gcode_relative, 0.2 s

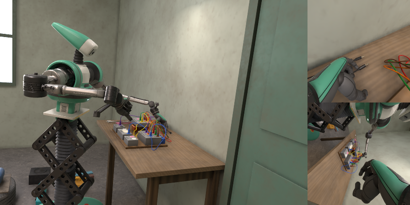R 437 -347 260, 61 40 -68, -46 88 11, 10, tips 17 30 106, 17 65 108, 6 43 74, -10 40 66, -21 39 60. L 568 376 22, -4 -52 -85, -94 -27 21, 47, tips 15 -5 123, 15 -90 123, 7 -43 74, -10 -40 66, -21 -39 59. Base. Camera 629 -1524 545, -7 98 -16, 99 9 9

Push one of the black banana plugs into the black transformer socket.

T1 G91 G1 X0.0 Y0.0 Z0.0 A0.0 B0.0 C0.0 S10.1
T2 G91 G1 X-5.3 Y-2.5 Z0.0 A0.0 B0.0 C0.0 S46.8
